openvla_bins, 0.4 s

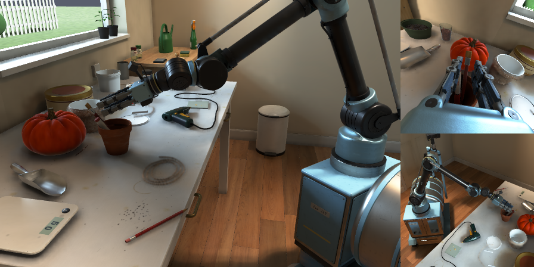R -299 -90 1075, -91 37 16, 0 -39 92, 30. Camera 497, 0 -92 -39

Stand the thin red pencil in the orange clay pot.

153 146 79 133 119 78 71
